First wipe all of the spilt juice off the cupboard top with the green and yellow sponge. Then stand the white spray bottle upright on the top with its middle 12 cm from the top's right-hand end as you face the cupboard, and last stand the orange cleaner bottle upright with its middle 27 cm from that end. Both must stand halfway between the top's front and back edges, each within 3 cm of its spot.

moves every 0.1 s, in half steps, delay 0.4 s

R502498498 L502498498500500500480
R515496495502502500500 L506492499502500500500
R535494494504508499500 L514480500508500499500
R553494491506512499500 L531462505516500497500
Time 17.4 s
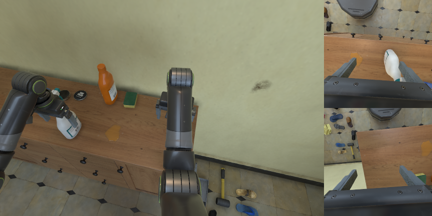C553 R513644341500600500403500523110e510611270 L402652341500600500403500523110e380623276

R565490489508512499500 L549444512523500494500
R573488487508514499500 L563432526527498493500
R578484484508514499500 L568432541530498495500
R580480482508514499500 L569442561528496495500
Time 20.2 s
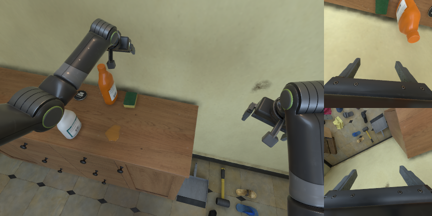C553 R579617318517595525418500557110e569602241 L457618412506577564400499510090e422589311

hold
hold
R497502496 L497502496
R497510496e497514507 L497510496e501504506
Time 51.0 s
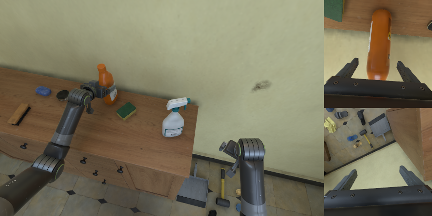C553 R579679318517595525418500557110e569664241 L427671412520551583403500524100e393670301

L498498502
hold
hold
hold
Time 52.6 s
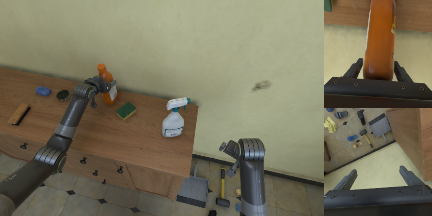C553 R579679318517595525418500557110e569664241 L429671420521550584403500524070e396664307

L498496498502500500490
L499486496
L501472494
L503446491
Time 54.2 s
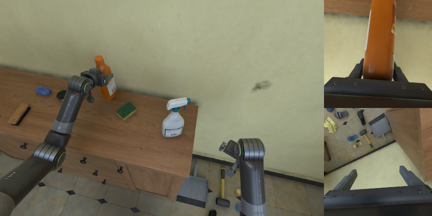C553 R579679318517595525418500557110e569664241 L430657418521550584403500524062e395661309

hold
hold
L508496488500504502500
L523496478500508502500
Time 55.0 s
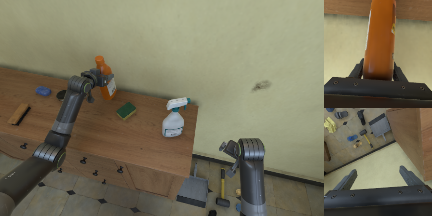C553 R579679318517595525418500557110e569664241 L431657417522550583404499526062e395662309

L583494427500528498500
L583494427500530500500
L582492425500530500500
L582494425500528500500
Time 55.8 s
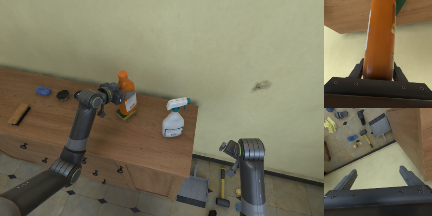C553 R579679318517595525418500557110e569664241 L464656389551551569420499560062e410671298

L529544469500512498500
L508552488
L497544496
L495532497
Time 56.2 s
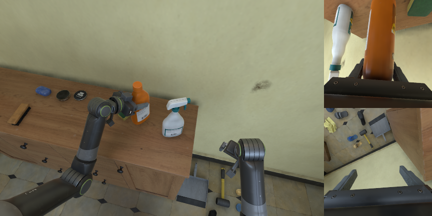C553 R579679318517595525418500557110e569664241 L481658375564550558433499574062e421674290

L495522497
L498514498
L498506498
hold
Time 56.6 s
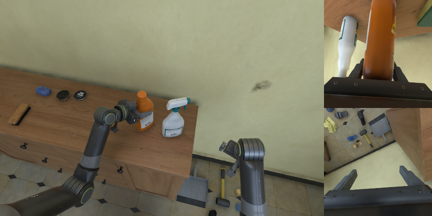C553 R579679318517595525418500557110e569664241 L483669372567550556436500577062e423678283

hold
L498498498500500500500
hold
hold
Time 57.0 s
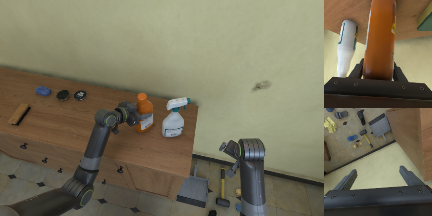C553 R579679317517595525418500557110e569664241 L483671372567550556436500577062e423678282

hold
L498498498500500500538
hold
hold
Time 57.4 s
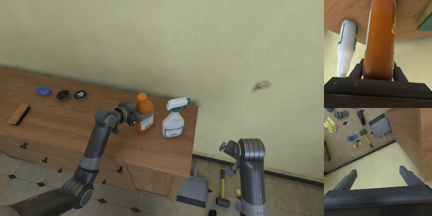C553 R579679318517595525418500557110e569664241 L483671372566550556436500577062e423679282

hold
hold
hold
hold
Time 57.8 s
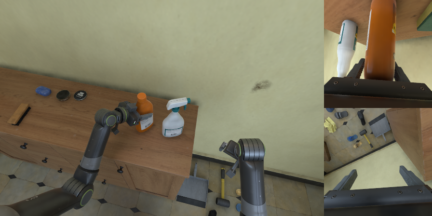C553 R579679318517595525418500557110e569664241 L483671372566550556436500577074e423678282

L490498492
L481498483
L465496472
L448490458
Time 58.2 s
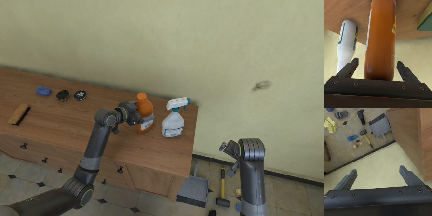C553 R579679318517595525418500557110e569664241 L483671372566550556436500577100e423678282

L438486448
L434482445
L434484447
L439486450
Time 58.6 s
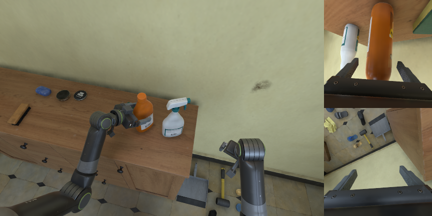C553 R579679318517595525418500557110e569664241 L478671368566550556436500577100e421681279

L450488460
L467492475
L486496488
L495498495
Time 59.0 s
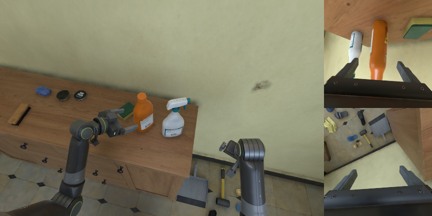C553 R579679317517595525418500557110e569664241 L464667356566550556436500577100e412686272

hold
hold
hold
hold
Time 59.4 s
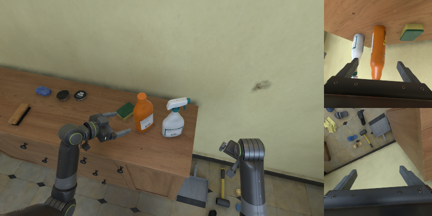C553 R579679318517595525418500557110e569664241 L458666351566550556436500577100e406688269

L496500501
hold
hold
hold
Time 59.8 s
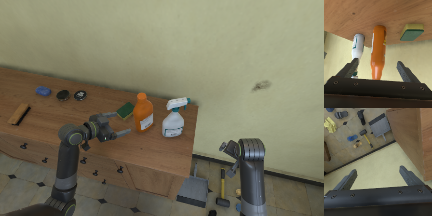C553 R579679318517595525418500557110e569664241 L458666351566550556436500577100e406688269

L498498498
hold
hold
hold
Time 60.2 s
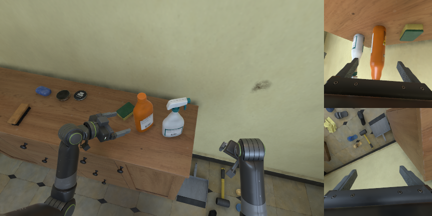C553 R579679318517595525418500557110e569664241 L458666352566550556436500577100e406688270

hold
hold
hold
hold
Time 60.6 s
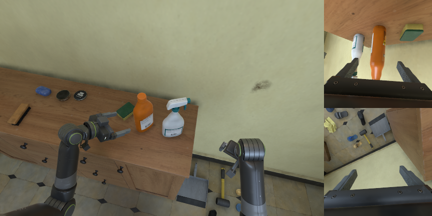C553 R579679318517595525418500557110e569664241 L458666352566550556436500577100e406688270

hold
hold
hold
hold
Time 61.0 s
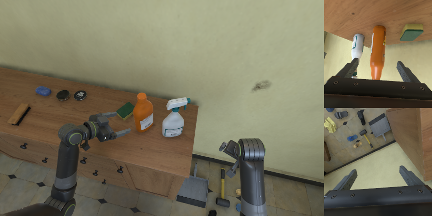C553 R579679318517595525418500557110e569664241 L458666352566550556436500577100e406688270

hold
hold
hold
hold
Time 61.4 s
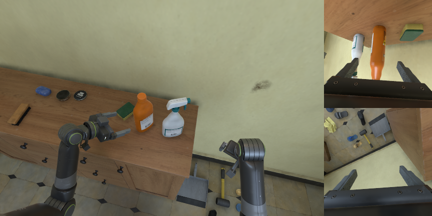C553 R579679318517595525418500557110e569664241 L458666352566550556436500577100e406688270

done
